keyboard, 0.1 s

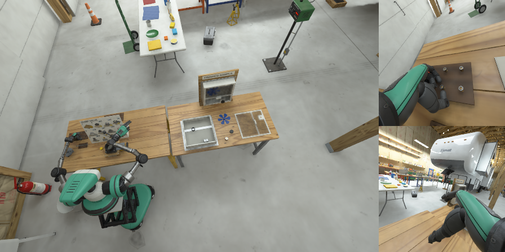R -695 1415 726, 7 73 68, 68 -53 50, 96, tips 15 -12 123, 23 106 124, 7 106 125, -10 40 66, -21 39 60. L -1376 1747 764, 13 99 10, 64 -1 -77, 13, tips 17 -27 106, 17 -67 108, 6 -43 74, -10 -40 66, -22 -39 60. Base. Camera 1757, -6 89 45, 100 7 0

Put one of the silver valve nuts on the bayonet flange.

L> x6 thumb 0 -2 0 index 0 2 0
